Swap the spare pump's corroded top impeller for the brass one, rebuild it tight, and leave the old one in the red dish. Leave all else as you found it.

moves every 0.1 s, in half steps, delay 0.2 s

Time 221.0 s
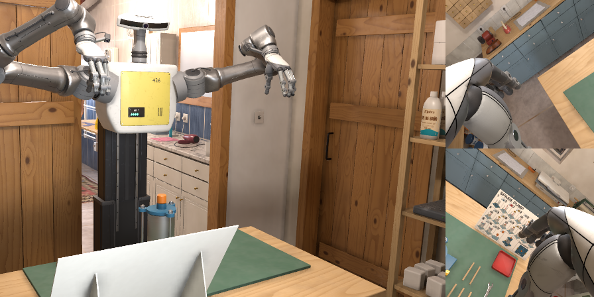C510 R402523612500600500556500417104t509490633i525612635m507613635r489613631e310510626 L546523695500600500444500583104t509510633i525388635m507387635r489387631e551494801

E483547
E476565
E478562
hold
hold
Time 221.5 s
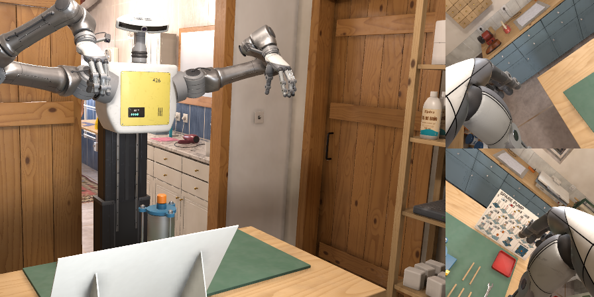C510 R402523611500600500556500417104t509490633i525612635m507613635r489613631e310510626 L546523694500600500444500583104t509510633i525388635m507387635r489387631e551495801

hold
hold
hold
hold
hold
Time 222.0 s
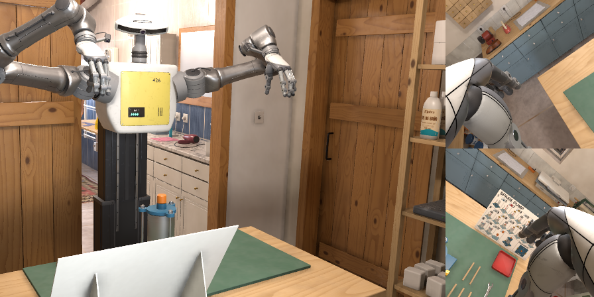C510 R402523611500600500556500417104t509490633i525612635m507613635r489613631e310510626 L546523694500600500444500583104t509510633i525388635m507387635r489387631e551495801

hold
Rr500495501
Rr499471498
Ri501500500r499437474
Rr501438447
Rr505465447
Rr503493467
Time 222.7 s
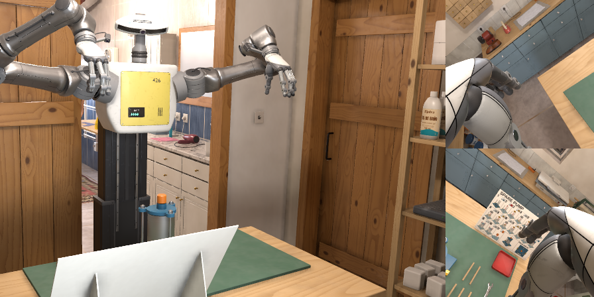C510 R402523612500600500556500417104t509490633i525612635m507613635r483563619e310510626 L546523694500600500444500583104t509510633i525388635m507387635r489387631e551495801

Rr499498491
Rr500499495
hold
R503502503504502499500
R513510505512506496500
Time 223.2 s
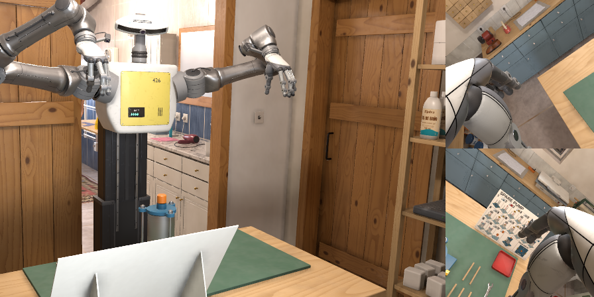C510 R402523612500600500556500417104t509490633i526612635m507613635r489543573e310510626 L546523694500600500444500583104t509510633i525388635m507387635r489387631e551495801

R526520505522512493500e526512481
R538528505531520492500e532514475
R552536510539526491500e547514470
R565542514545532493500e558520463
R574550520550538497500e571516461
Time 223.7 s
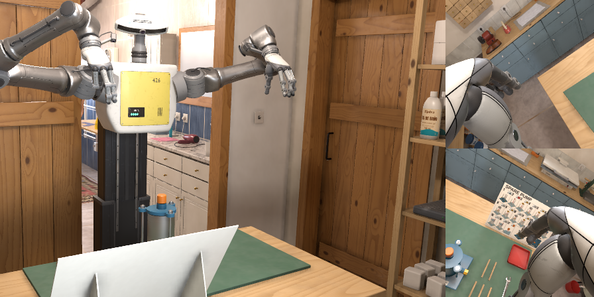C510 R409528613506598518547513413104t509490633i526612635m507613635r490543572e315512622 L546523694500600500444500583104t509510633i525388635m507387635r489387631e551495801

R584556526554544502500e584514460
R589560529554552510500e597510460
R592566535552556521500e607506461 Le502502494
R592570539545562529500e613498468
R586574539535566538500e621488475
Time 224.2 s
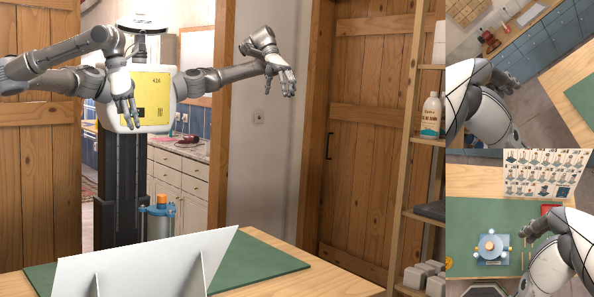C510 R431542620519581556511555417104t509490633i526612635m507613635r490543572e334516612 L546523694500600500444500583104t509510633i525388635m507387635r489387631e551495801

R578576538526568547500e623482482
R565578533514570551500e626474492
R552576527500570555500e621468500
R536570517489568555500e617460510
R523562506479566554500e615460517
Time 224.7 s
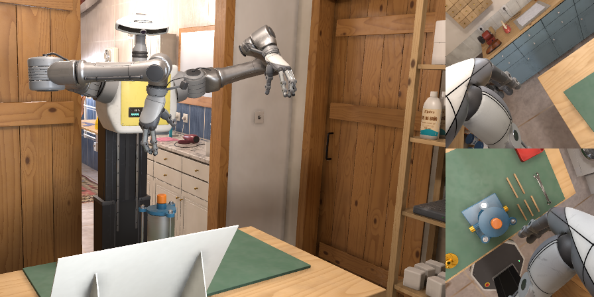C510 R452562630526574562443563448104t509490633i526612635m507613635r490543572e365513607 L546523694500600500444500583104t509510633i525388635m507387635r489387631e551494801

R512550496469562551500e605464522
R503538486463558544500e593462526
R496528482459552538500e579464528
R493518478461544533500e568468528
R491508478463536525500e556472526
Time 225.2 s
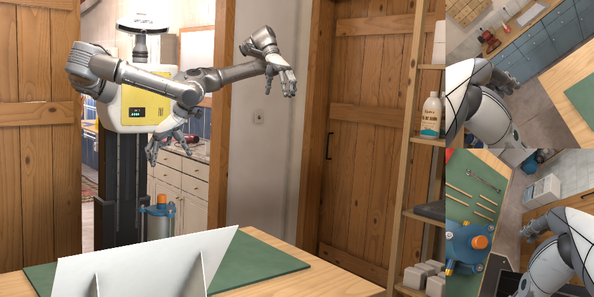C510 R457577628514595529403519485104t509490633i526612635m507613635r490543572e392502611 L547523695500600500444500583104t509510633i525388635m507387635r489387631e551494801

R492502480471528517500e543480522
R495500485479520512500e530484517
R494498492487510506500e522496510
Re511502504
hold
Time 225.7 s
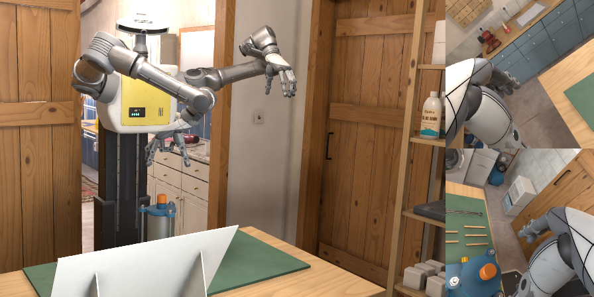C510 R456579621500600501400500510104t509490633i526612635m507613635r490543572e405495617 L546523695500600500444500583104t509510633i525388635m507387635r489387631e551494801

R496500501
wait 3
R495498502
R493498502
hold
hold
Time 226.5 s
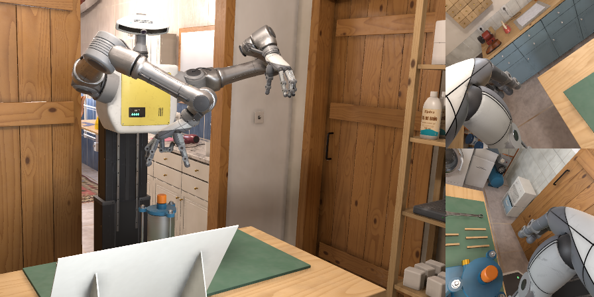C510 R455579621500600500400500510104t509490633i526612635m507613635r490543572e405495617 L547523695500600500444500583104t509510633i525388635m507387635r489387631e551494801

hold
R493510502500462500500t501504501i500497501m500498500
R491522501500422500500t501507501i500494501m500494500
R491528501500402500500t502510500i500491500m500491500
R491528501500400500500t502510500i500490500m500490500e502478507
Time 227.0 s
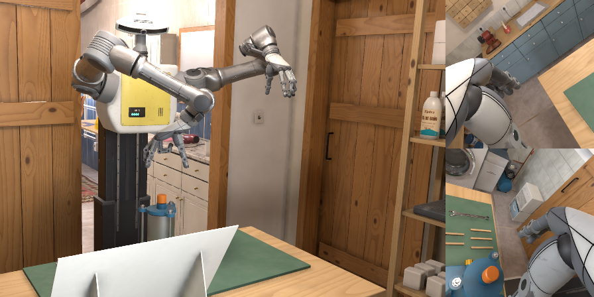C510 R454581621500600500400500492103t509492634i526611635m506612635r490543572e405494617 L546523694500600500444500583104t509510633i525388635m507387635r489387631e551494801

R489528500500402500500t502510500i500491499m500489500e494478504
R489528500498402499500t502510500i500491500m500489500e487478502
R489528500498400499500t502511500i500490500m500489500
R489528500500402500500t502511500i500489500m500489500
R491528501500406500500t502511500i500489500m500489500
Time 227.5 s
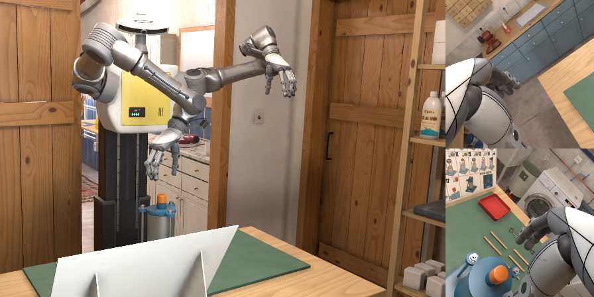C510 R453589621500600500443500418071t512508634i526595635m506595635r490543572e404489618 L546523695500600500444500583104t509510633i525388635m507387635r489387631e551494801

R491524501501416498500t500504500i500499500m500498500
R493514502501446498500t501518497i499492499m500491498r500500497
Rt500499500i500497500m500498500r500500499
Rt500500501i500496500m500496500
Rt499494501r500500502
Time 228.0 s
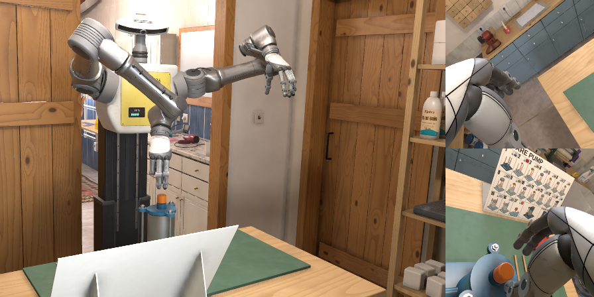C510 R452595621499600500507500400042t514525633i525583635m506583634r490543570e394486616 L546523695500600500444500583104t509510633i525388635m507387635r489387631e551494801

hold
hold
R491516497
R487532493498498499500
R491544495
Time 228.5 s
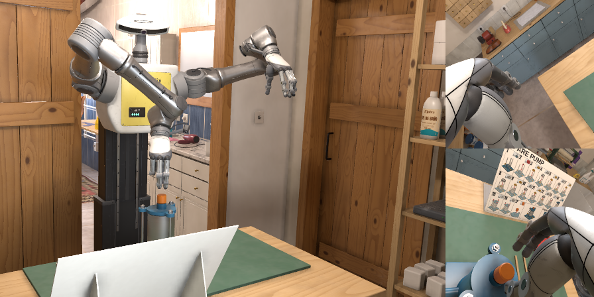C510 R452595621500600500507500400045t514520634i526582635m506581635r490543572e394486616 L547523695500600500444500583104t509510633i525388635m507387635r489387631e551494801

R496542499500498500500
R498532499
R497520501
R496512501e510508501
R496510501
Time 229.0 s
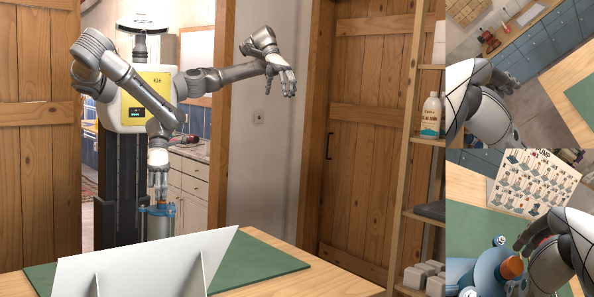C510 R451605620499600500508500400045t514520634i526582635m506581635r490543572e396493614 L547523694500600500444500583104t509510633i525388635m507387635r489387631e551494801

hold
hold
hold
Rt500503500i500496500m500497500
R497500503t501505500i500495500m500496500
Ri500495500m500496500
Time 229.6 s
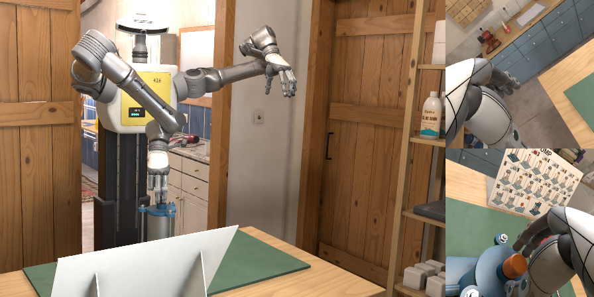C510 R451607620500600500508500400045t514520634i526582635m506581635r490543572e398494614 L546523695500600500444500583104t509510633i525388635m507387635r489387631e551494801

Rt501504500i500495500m500496500
R496498501t500503500i500495500m500496500
Rt500503500i500495500m500496500
Rt500503500i500495500m500496500
Rt500503500i500495500m500496500
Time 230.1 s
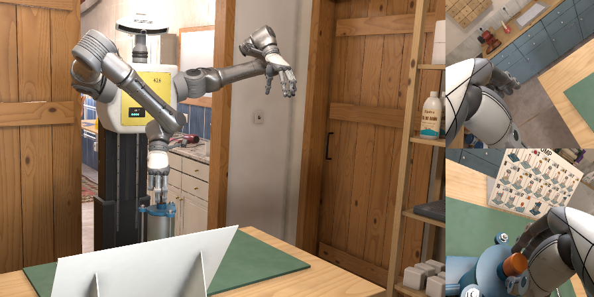C510 R451607620500600500508500400031t515526634i526573635m506574635r490543572e398495614 L546523695500600500444500583104t509510633i525388635m507387635r489387631e551494801

Rt501503500i500497500m500496500
Rt501503500i500500499m500496500
Rt501504500m500496500
Rt500499500m500496500
Rt500501500m501500500
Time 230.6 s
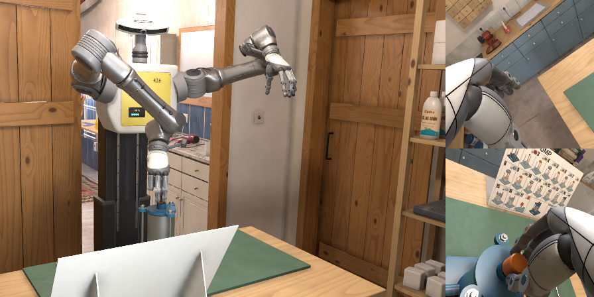C510 R451607620500600500508500400024t515530634i526571635m506569635r490543572e398495614 L546523695500600500444500583104t509510633i525388635m507387635r489387631e551494801

Rt501512497i499493499m500495498r500500498
Rt502523493i498489497m500490495r500500497
Rt502522493r500500497
Rt502521493i498489497m499490496r500500497
Rt502521493r500500497
Rt502521493r500500497
Rt502522493i499488497r500500497
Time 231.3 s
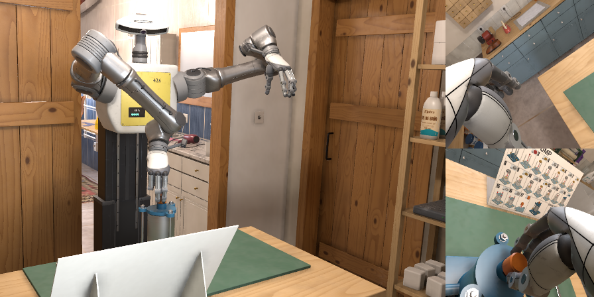C510 R451607620500600500508500400020t516532634i525570635m506567635r490544568e398495614 L546523695500600500444500583104t509510633i525388635m507387635r489387631e551494801

Rt501522493r500500497
Rt501522493r500501497
Rt501522493r500501497
R497494501t501522493
R497492501t501522493r500501498
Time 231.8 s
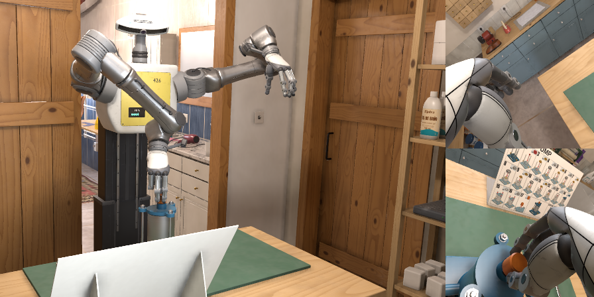C510 R451607620500600500508500400019t516532634i526569635m506566635r490544563e398495614 L546523695500600500444500583104t509510633i525388635m507387635r489387631e551494801

R497486501t501523492i498487496m500490496
R497478501t502526491i497486495m500489495r499501499
R497470501t502529489i497484494m500487494r499501499
R497462501t502529489
R500460506t502529489
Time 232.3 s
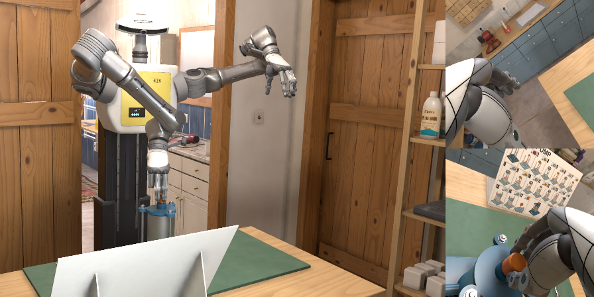C510 R451605620499600500508500400019t516532634i526570635m506566635r489546561e397494614 L547523694500600500444500583104t509510633i525388635m507387635r489387631e551494801

R505462517t502529489m500488495
R517468536t502529489
R530484564t501529489
R540498584t501529489
R544504596t501529489
